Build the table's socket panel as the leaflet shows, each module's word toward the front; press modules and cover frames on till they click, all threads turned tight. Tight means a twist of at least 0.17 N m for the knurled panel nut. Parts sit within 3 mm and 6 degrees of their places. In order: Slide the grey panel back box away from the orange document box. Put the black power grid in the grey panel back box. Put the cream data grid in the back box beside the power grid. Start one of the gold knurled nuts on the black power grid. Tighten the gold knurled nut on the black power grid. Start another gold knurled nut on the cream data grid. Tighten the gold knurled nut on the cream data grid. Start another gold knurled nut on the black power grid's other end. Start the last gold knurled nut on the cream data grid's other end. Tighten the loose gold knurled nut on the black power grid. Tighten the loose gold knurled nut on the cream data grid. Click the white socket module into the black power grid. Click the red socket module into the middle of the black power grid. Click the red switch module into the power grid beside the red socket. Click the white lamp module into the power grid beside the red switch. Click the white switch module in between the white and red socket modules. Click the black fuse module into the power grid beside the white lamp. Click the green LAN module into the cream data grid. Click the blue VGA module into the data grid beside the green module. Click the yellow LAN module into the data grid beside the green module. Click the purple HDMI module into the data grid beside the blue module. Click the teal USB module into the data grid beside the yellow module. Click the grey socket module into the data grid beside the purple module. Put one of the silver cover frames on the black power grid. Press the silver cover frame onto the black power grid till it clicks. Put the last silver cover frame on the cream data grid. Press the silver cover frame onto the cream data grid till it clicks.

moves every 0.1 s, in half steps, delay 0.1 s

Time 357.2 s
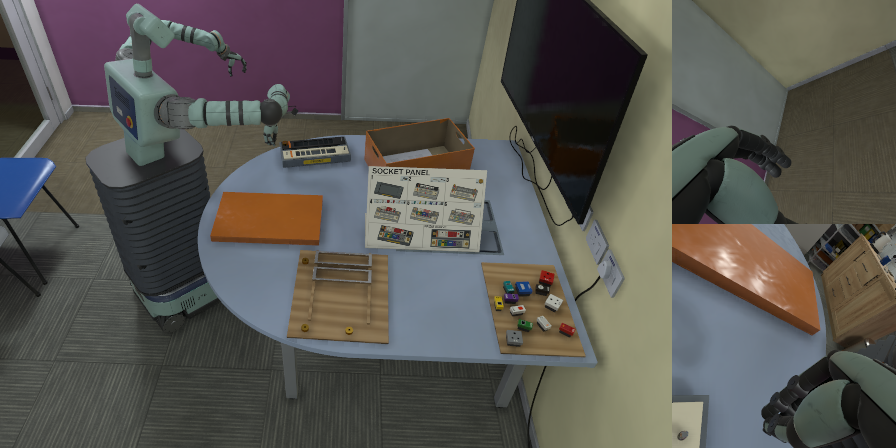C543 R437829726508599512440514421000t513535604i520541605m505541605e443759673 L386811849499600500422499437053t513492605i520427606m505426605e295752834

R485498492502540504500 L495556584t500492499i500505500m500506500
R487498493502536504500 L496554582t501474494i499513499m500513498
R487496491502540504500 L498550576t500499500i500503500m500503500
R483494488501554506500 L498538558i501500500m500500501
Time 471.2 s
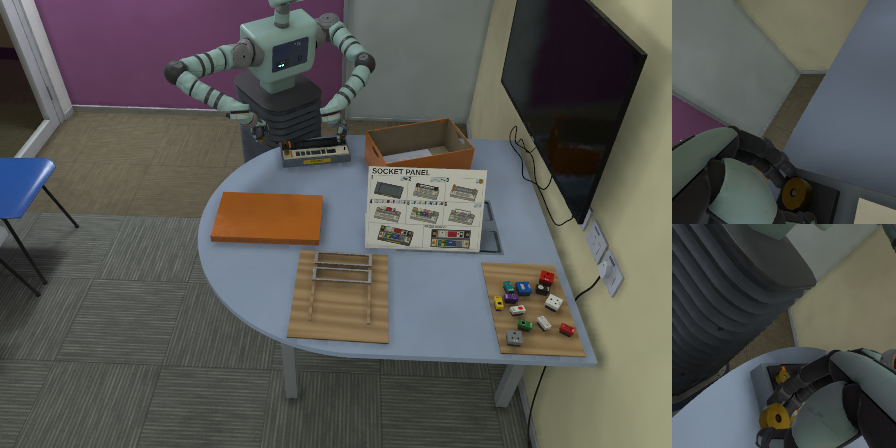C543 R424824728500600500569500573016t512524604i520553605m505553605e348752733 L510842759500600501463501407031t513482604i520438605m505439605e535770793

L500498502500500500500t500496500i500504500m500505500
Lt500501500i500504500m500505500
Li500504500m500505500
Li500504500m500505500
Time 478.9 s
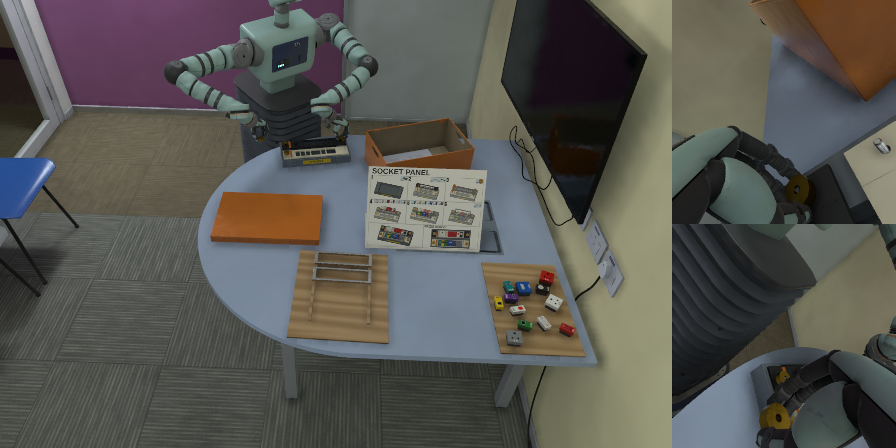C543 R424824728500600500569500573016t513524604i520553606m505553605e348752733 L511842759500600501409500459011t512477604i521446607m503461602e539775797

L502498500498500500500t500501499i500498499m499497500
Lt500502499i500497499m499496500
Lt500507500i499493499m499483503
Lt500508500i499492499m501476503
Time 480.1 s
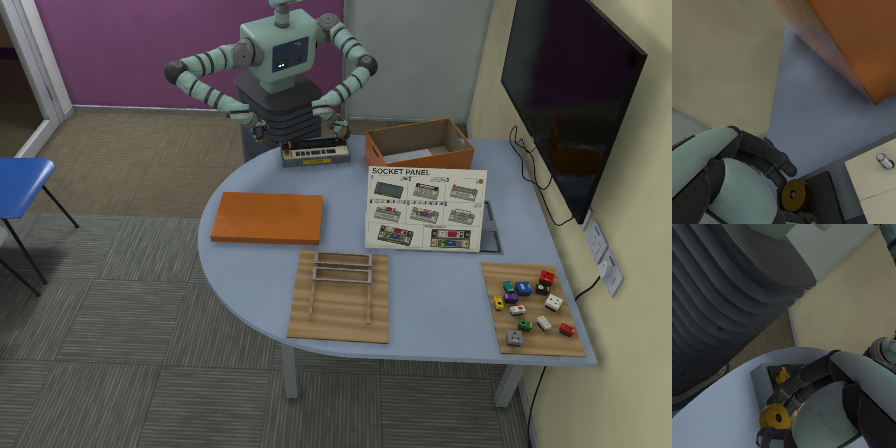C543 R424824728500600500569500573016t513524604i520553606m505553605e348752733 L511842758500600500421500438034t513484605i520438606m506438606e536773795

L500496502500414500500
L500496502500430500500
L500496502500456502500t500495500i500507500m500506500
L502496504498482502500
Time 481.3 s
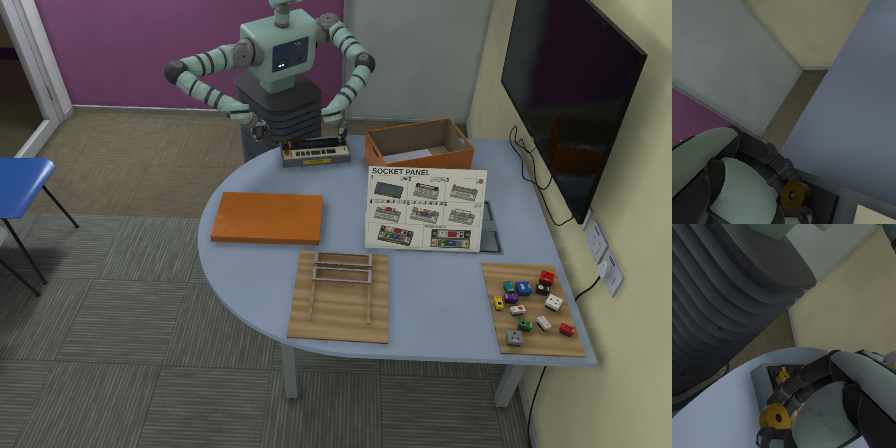C543 R424824728500600500569500573016t513524604i520553606m505553605e348752733 L511842758500600500464500407016t512477604i520448606m505449604e535770793

L500496502500506500500m499516492
L502496502500518500500t505464482
L502496504500530500500i491516493m500516492
L499496506500542500500
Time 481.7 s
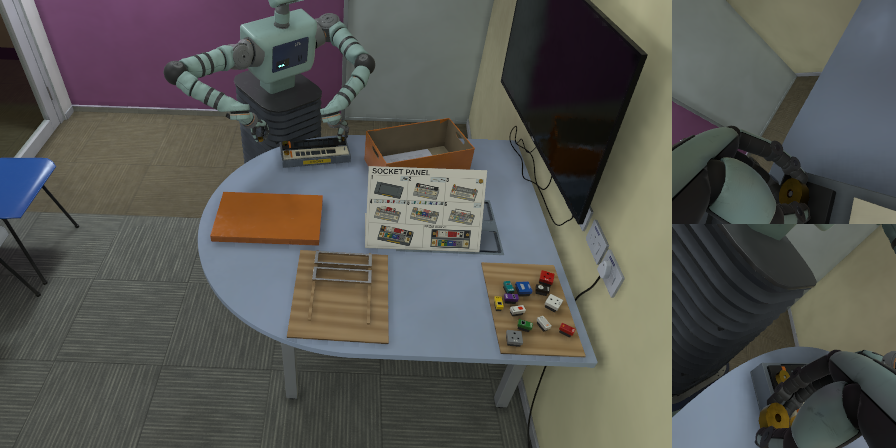C543 R424824728500600500569500573016t513524604i520553606m505553605e348752733 L511842757500600500456500410010t512475604i525452605m500451604e534770793

L499496506500550500500i493518492
L497496508500552500500i499523490
L497496508500552500500
L502496504500552502500
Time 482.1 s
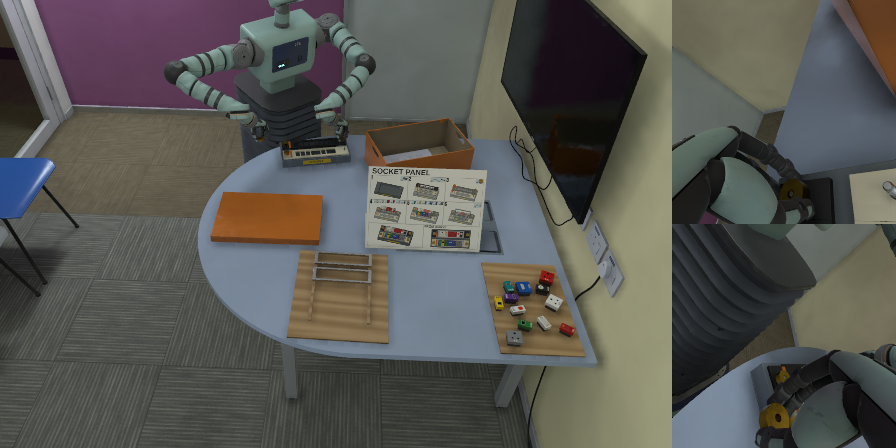C543 R424824728500600500569500573016t513524604i520553606m505553605e348751733 L511842757500600500423501436011t518474604i520447606m501454603e536772794

L502496504500546502500t497466482i496524489m504511494
L504496502498536500500
Rt501519494 L504496500498522500500t492467482m502509494
L504496498500510500500t490466482m499508495e502512504
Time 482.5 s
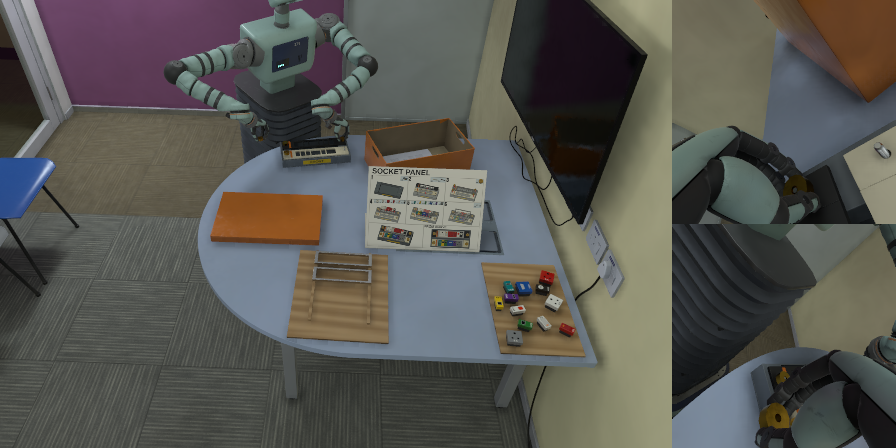C543 R424824729500600500568500573016t513524604i520553606m505553605e348752733 L511842758500600500410500457011t524474604i523447606m506454604e538774796

hold
Lt489466482
hold
Lt494482494i496512496m500504498
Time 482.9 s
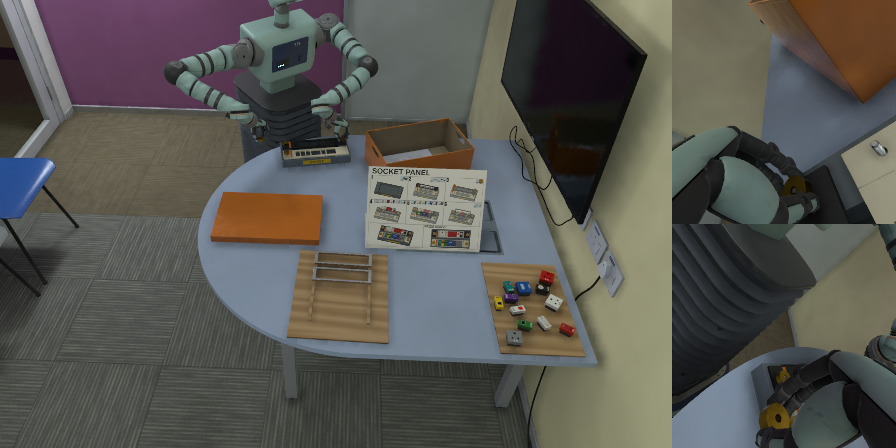C543 R424824728500600500569500573016t513524604i520553606m505553605e348752733 L511842758500600500409500459011t522474604i523447606m504454604e538775797

Lt501500500i500501500m500501500
Lt500501500i500499500m500499500
Lt500501500i501499500m500498500
Lt499501500i500498500m500497500
Lt499502499i500498499m500496500
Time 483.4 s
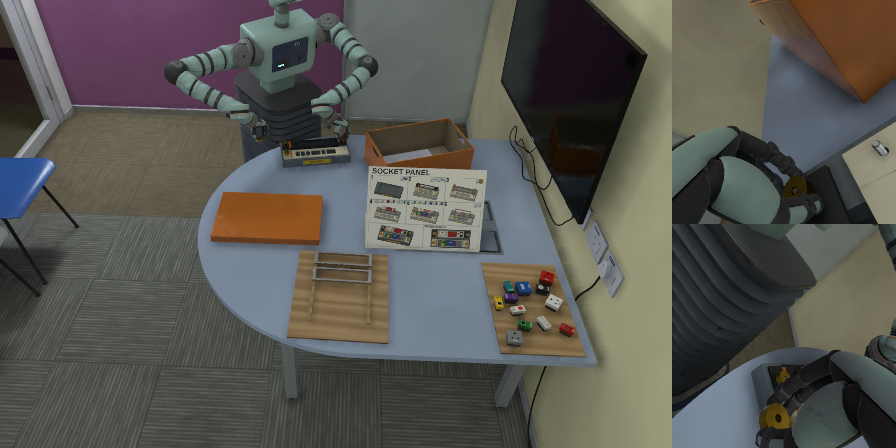C543 R424824728500600500569500573016t513524604i520553606m505553605e348752733 L511842758500600500409500459015t524477604i523445607m504453604e538775797

Lt494508500i499492499m501487501
Lt491509500i498492499m501483501
Lt492506501i498495500m502484501
Lt495501501i498499500m501495501
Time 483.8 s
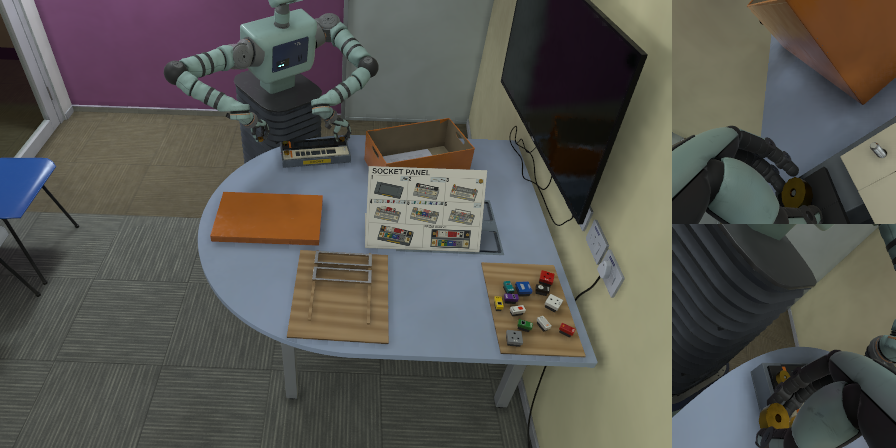C543 R424824728500600500569500573016t513524604i520553606m505553605e348752733 L511842757500600500409500459033t517484604i522438606m504439605e539775797

L500496502500490500500
L500496502500472500500t498499500m500503500
L498496502500448500500
L498498502500426500500
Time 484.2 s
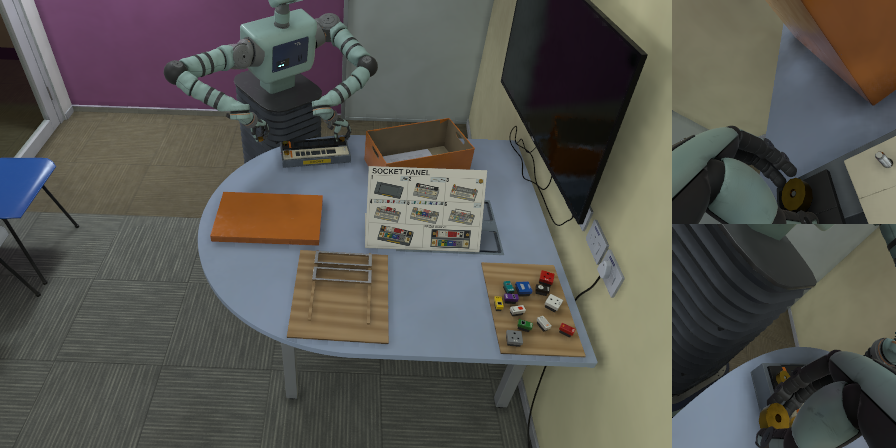C543 R424824728500600500569500573016t513524604i520553606m505553605e348752733 L511842757500600500416500446034t514484605i520437606m505437605e537774796

L500496502500424500500
L500496502500438500500
L502496502500460500500t500495500i500506500m500505500
hold
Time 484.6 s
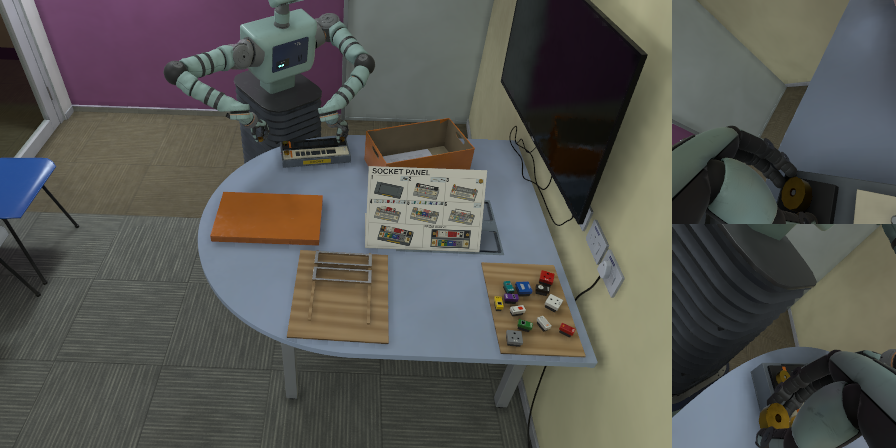C543 R424824728500600500569500573016t513524604i520553606m505553605e348752733 L511842757500600501453501412033t513484605i520438606m505438605e534770793

Lt500495500i500506500m500505500
L500498504498500500500t500495500i500507500m500505500
Lt500495500i500506500m500505500
Lt499500500i500507500m500505500
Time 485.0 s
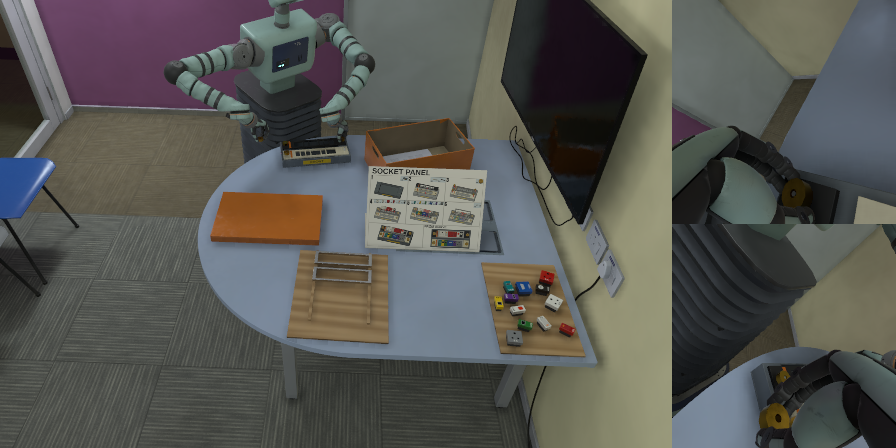C543 R424824728500600500569500573016t513524604i520553606m505553605e348752733 L511842757500600500456500410021t513478605i520446606m505445605e534770793

Li500501499m500505500
Lm500505500
Lm500505500
Lt501490498i499507499m500502499
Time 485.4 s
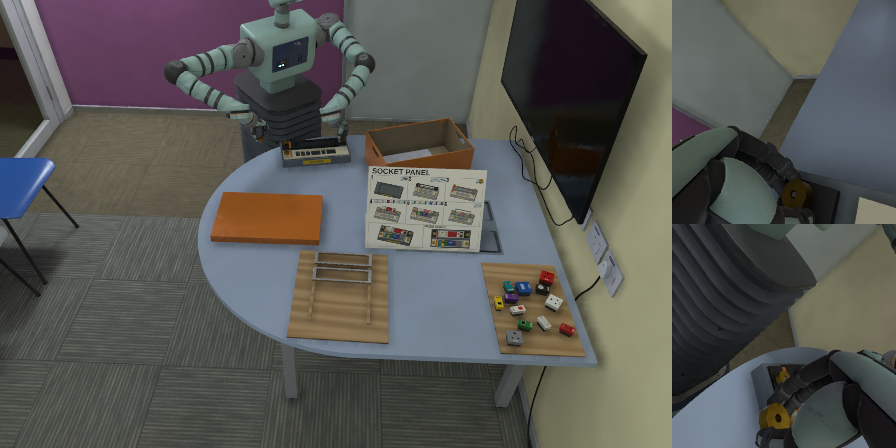C543 R424824728500600500569500573016t513524604i520553606m505553605e348752733 L511842757500600500456500410019t512480605i520446605m505450606e534770793

Lt502477492i498514496m500508495
Lt504466485i497519493m499514491
L500496502500506500500t505464483i496520491m499516491
L502496502500514500500t505464482i495521490m499516491
L502496502500526500500i495522490
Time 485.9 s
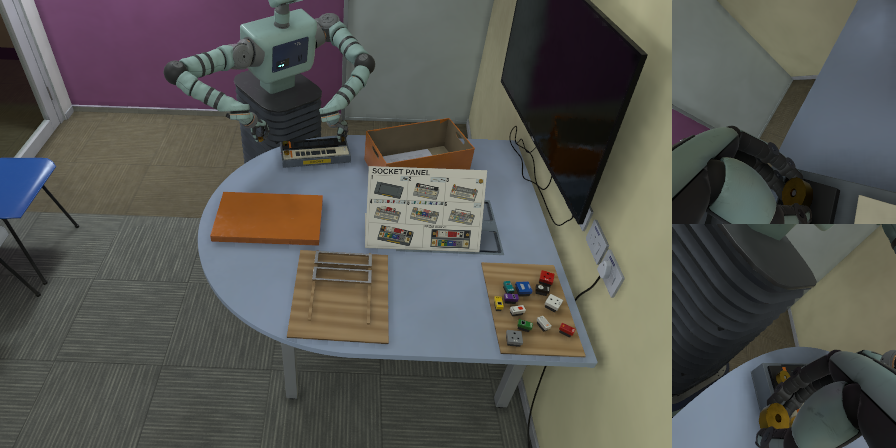C543 R424824728500600500569500573016t513524604i520553606m505553605e348752733 L511842757500600500453500412013t512476604i520448606m503452604e534770793

L502496502500538500500m502513493
L502496502500544500500i495523490
L502496500500546500500
L504496500500548500500
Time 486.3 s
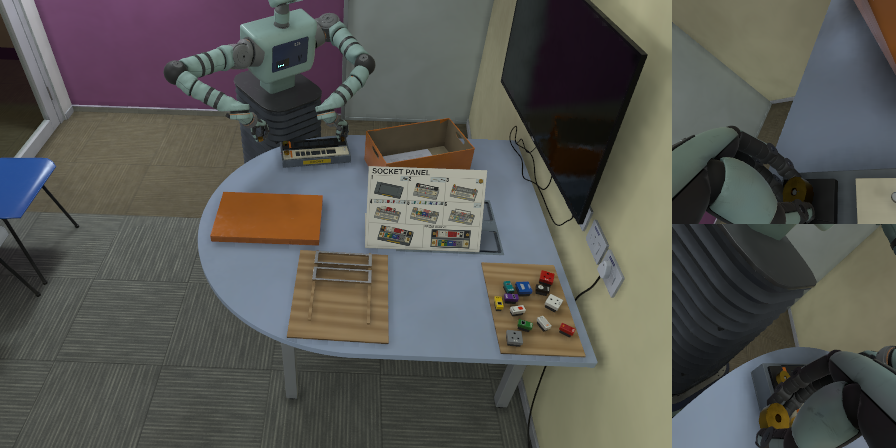C543 R424824728500600500569500573016t513524604i520553606m505553605e348752733 L511842758500600501431501428013t517476604i521447606m503454603e535772794

L502496502500546502500t499465481
L502496502498540500500e513522513
L504496500498532500500
L504496500500522500500t495466483i493525489
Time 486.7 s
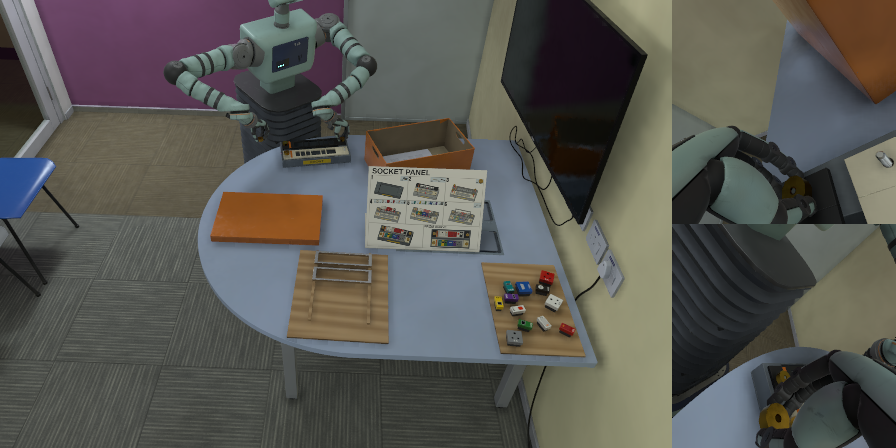C543 R424824728500600500569500573016t513524604i520553606m505553605e348752733 L511842757500600500413500451010t520474604i523447606m503455603e537774796

hold
Lt493466483i494525488
hold
Lt492467483
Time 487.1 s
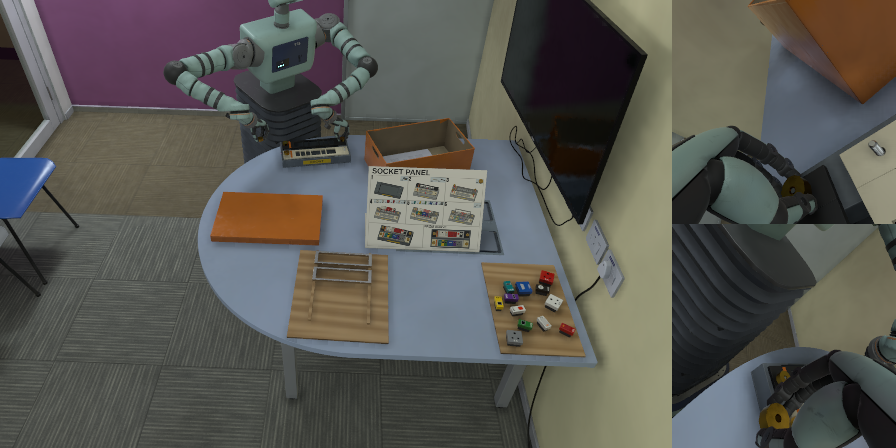C543 R424824728500600500569500573016t513524604i520553606m505553605e348752733 L511842757500600500409500459010t520474604i520446606m502456603e538776797

Lt496482494i498514496m501506497
Lt500499500i501500500m500500501
Lt500501500i500499500m500499500
Lt499501500i499498500m500498500
Lt499501499i499498499m500497499
Lt499502500i500497500m500497500
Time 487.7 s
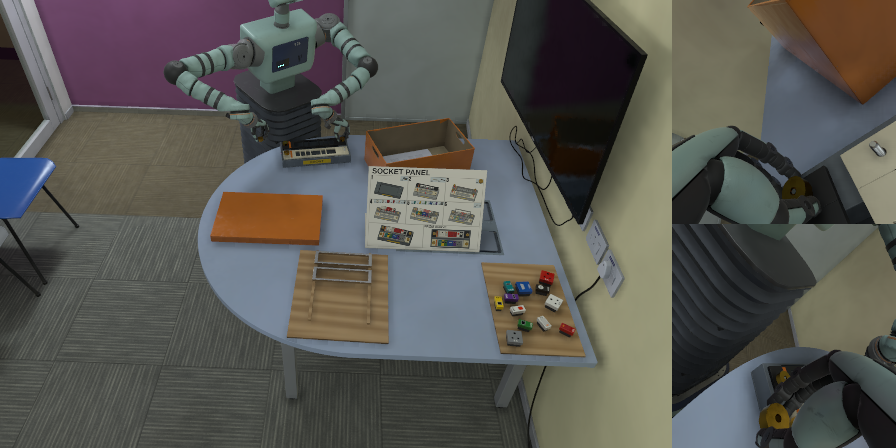C543 R424824728500600500569500573016t513524604i520553606m505553605e348752733 L511842757500600500409500459015t521477604i520444607m502454604e538776797

Lt496507500i500493499m499488501
Lt493512500i500492499m501481501
Lt493508500m504480500
Lt495503501i500498500m504491501
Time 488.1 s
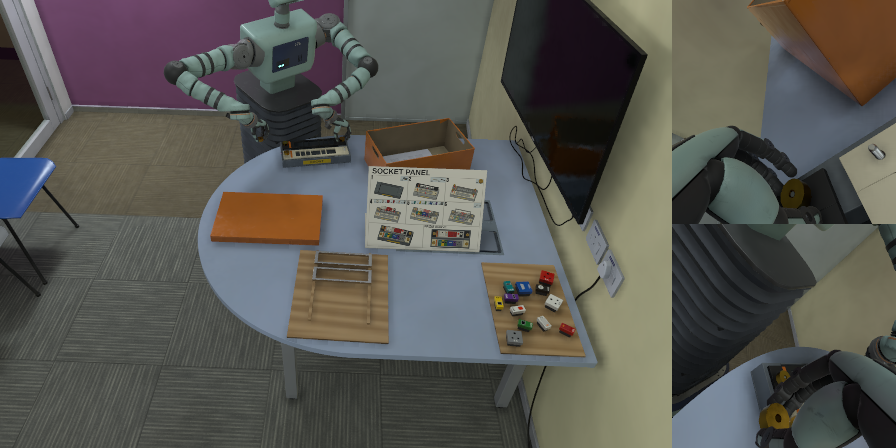C543 R424824728500600500569500573016t513524604i520553606m505553605e348752733 L511842757500600500409500459034t517485604i520437605m502439604e538776797

Lt498500500m503500501
Lt499499500m501503501
hold
hold
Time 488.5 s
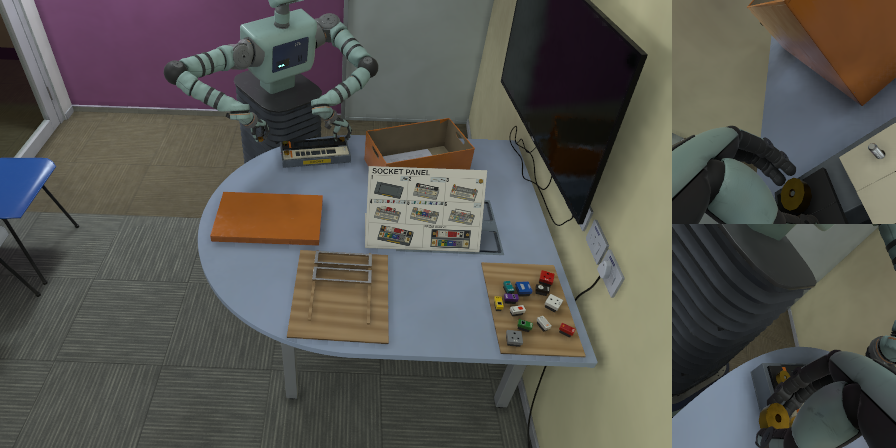C543 R424824728500600500569500573016t513524604i520553606m505553605e348752733 L511842757500600500409500459038t513486604i520436606m505435605e538775797

R510498503500496500500 L500486502
R527498507500492500500 L500464504
R549500509500484500500 L501452506498494502500
R571500511500476500500 L501450510498484502500
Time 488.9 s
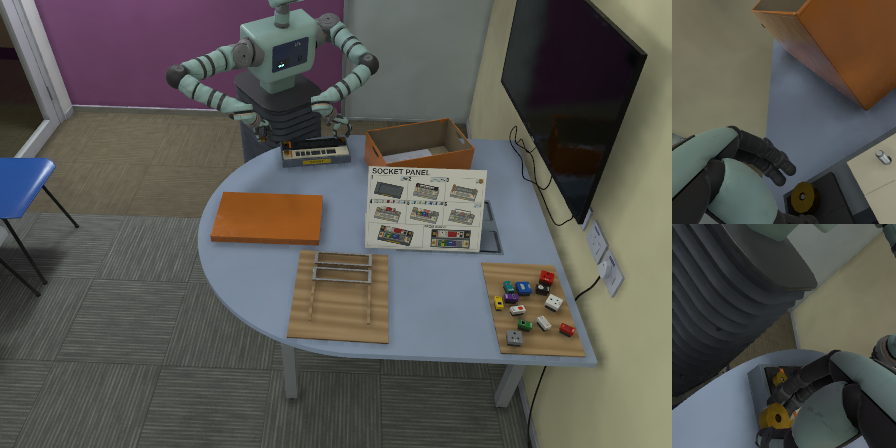C543 R428824729500600500565500576016t513524604i520553606m505553605e349755731 L511837757500600500409500459037t513486604i520436606m505436605e539772796

R587502513498472500500 L503458514498472504500
R595502514498470500500 L504470521495460506500
R599502514498470500500 L503482524495452508500
R599502516498470500500 L503488528495446510500
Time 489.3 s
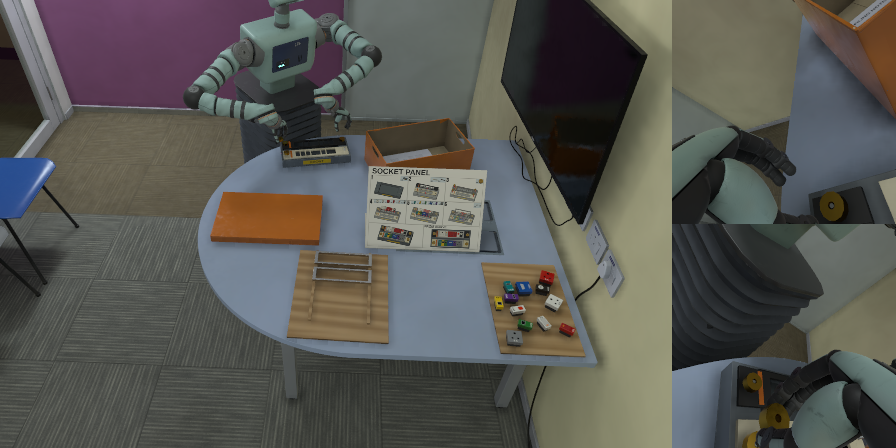C543 R451826731500600500544500590016t513524604i520553606m505553605e372774719 L511829761497600496425495435037t513486604i520436606m505436605e542761797

R599502516500472500500 L503492526495448510500
R599502516500476498500 L502496520497458508500
R599502514498480498500 L504498521499460508500
R599502514498484498500 L505496527499452510500
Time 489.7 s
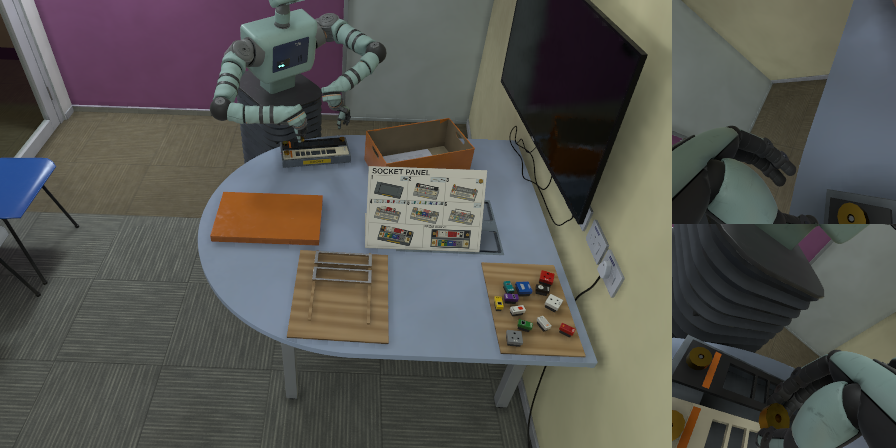C543 R470827734500600501528499596016t513524604i520553606m505553605e391780715 L512829765493599491449489415037t513486604i520436606m505436605e546760800

R599502516498488498500 L510496535499440512500
R599502516498492498500 L516498540499430514500
R599504514498494498500 L520498542501426514500
R599504514500496498500 L525498545505426513500
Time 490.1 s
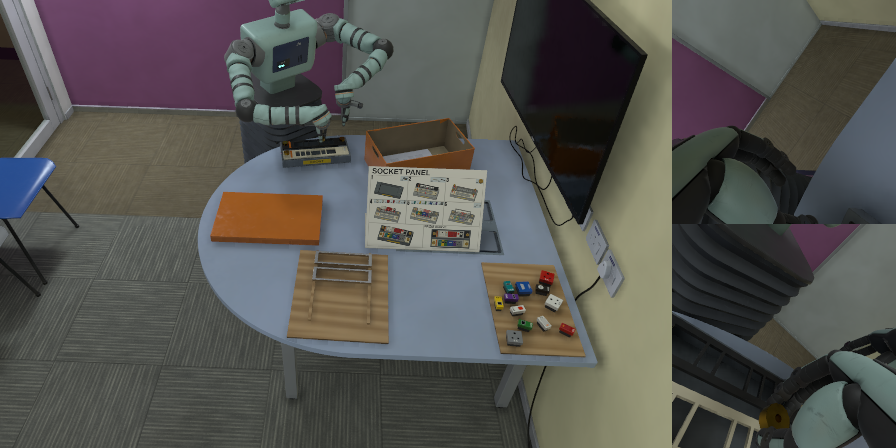C543 R492828736500600500519500598016t513524604i520553606m505553605e416782716 L514829772490598486495485401037t513486604i520436606m505436605e554760809

R591506513500496498500 L526498543505430511500
R577512510498498498500 L524498539505438507500
R555522508498498498500 L523498533506450505500
R530528503 L517498526504462504500
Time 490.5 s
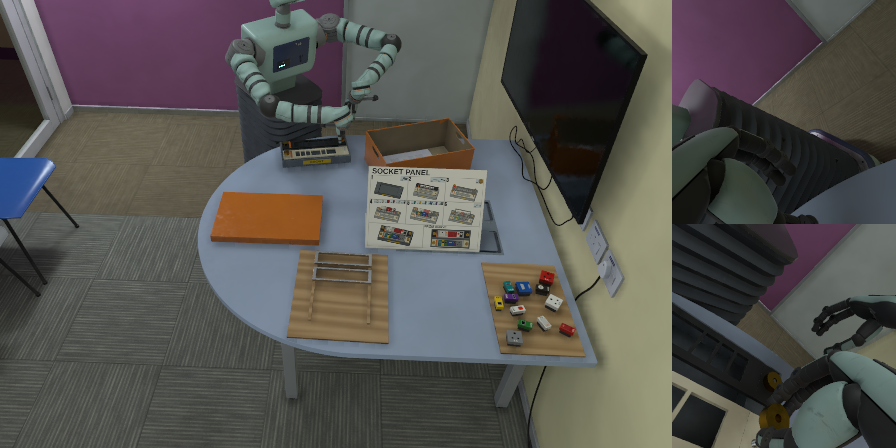C543 R511831739499600500515500599016t513524604i520553606m505553605e437782725 L520829780491598484544490411037t513486604i520436606m505436605e564761824

R512524501 L517496526504462504500
L523496533506452503500
R498500500 L528496543506442505500
L535494552508432505500
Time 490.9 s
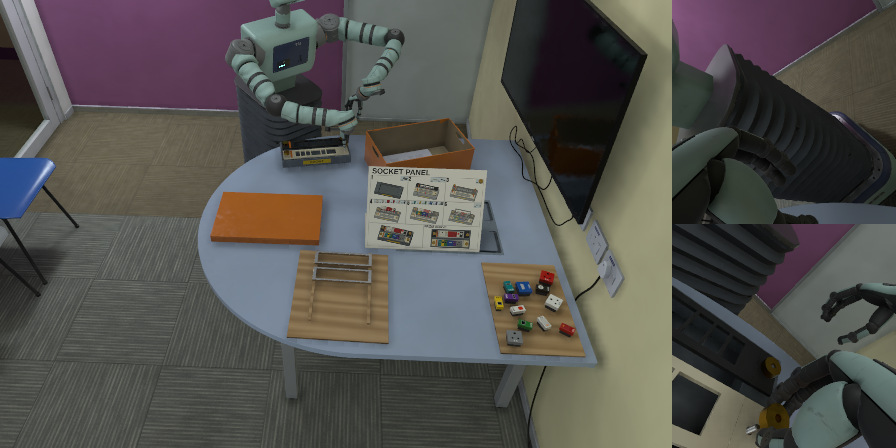C543 R514836739500600500515500599016t513524604i520553606m505553605e443784729 L526829787494599485572494431037t513486604i520436606m505436605e569761836

L538492558510426505500
L538490562509426507500
L538486564512426505500
L537484566514426503500
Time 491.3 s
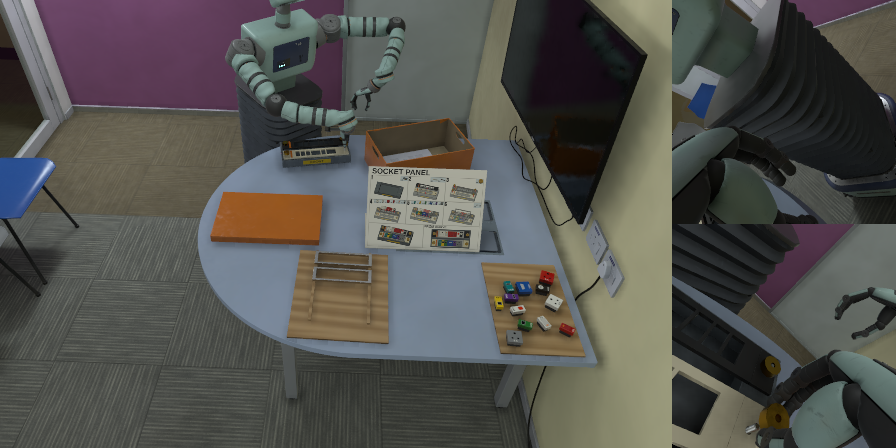C543 R515836739500600500515500599016t513524604i520553606m505553605e443784729 L534827800497599489598500480037t513486604i520436606m505436605e571757860

L533484566512430503500
L530486561512436501500
L525488549510448501500
L517490534506462501500
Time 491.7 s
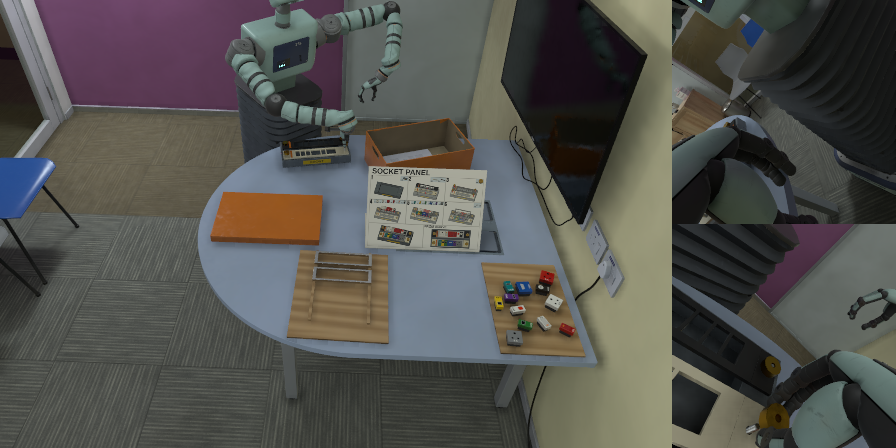C543 R514836739500600500515500599016t513524604i520553606m505553605e443784729 L542824814500600497595501531037t513486604i520436606m505436605e566748882

L510494521504478500500
hold
L498496502502498500500
hold
